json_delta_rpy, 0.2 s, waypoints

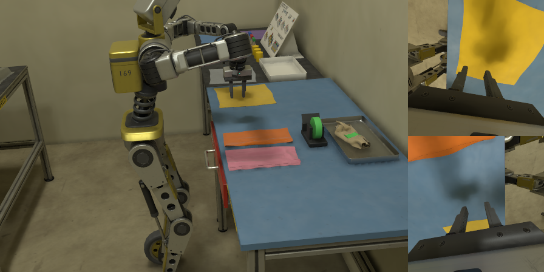R 369 17 996, 0 10 -100, -100 1 1, 38. L 371 258 996, 0 -9 -100, 100 0 0, 38. Base. Camera 122 -1800 1713, 5 90 -44, 99 -8 -6

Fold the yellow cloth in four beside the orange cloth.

{"right": {"position": {"x": 27.9, "y": 64.3, "z": -20.4}, "rotation": {"roll": 0.2, "pitch": -0.2, "yaw": 0.0}}, "left": {"position": {"x": 26.5, "y": 62.7, "z": -20.7}, "rotation": {"roll": -0.3, "pitch": -0.2, "yaw": 0.1}}}
